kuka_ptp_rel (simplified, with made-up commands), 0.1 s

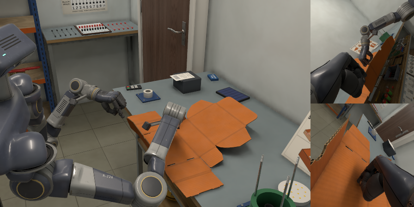R joints 17 76 -65 68 83 -66 -40, 591 31 14, 23 6 -97, 16 98 10, 0, tips 21 44 80, 19 39 120, 6 43 74, -10 40 66, -22 39 60. L joints 69 31 -42 120 86 -78 -39, 438 179 79, 47 -45 -76, -44 63 -65, 0, tips 21 -44 80, 18 -48 125, 7 -43 74, -10 -40 66, -22 -38 60. Torso joints 373. Base. Camera 117 -898 727, 36 81 -47, 91 -40 0

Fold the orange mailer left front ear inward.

; hold
